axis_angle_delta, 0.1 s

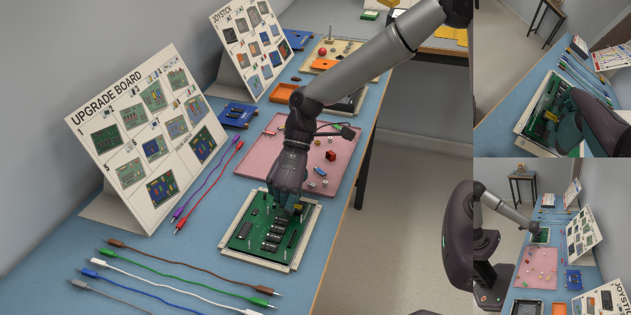R 473 116 17, 0 0 -100, 2 100 0, 4, tips 18 33 106, 18 60 108, 7 45 63, -10 42 56, -22 41 51. Base. Camera 276 859 693, 33 -75 -57, -92 -39 -3

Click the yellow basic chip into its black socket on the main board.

position: 0.0 0.0 -0.3; rotation: -0.03 0.03 -1.00 0.5; gripper: 0.0; thumb: 0.1 0.4 -0.2; index: 0.1 -0.5 -0.2; middle: 0.0 0.0 0.0; ring: 0.0 0.0 0.0; little: 0.1 -0.1 0.1
base: 0.0 0.0 0.0
